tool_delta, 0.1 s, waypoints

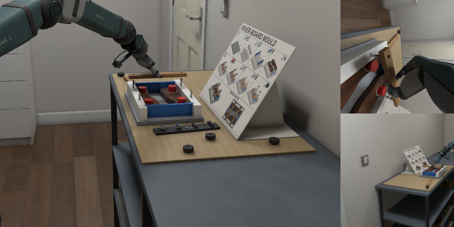R -40 423 1600, 65 74 14, -21 1 98, 12, tips 15 27 125, 15 64 126, 7 44 66. Base. Camera 1405, 1 34 94, 100 -2 0

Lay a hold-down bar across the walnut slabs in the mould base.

R513500515500499499488t500507498i501494499m499500500
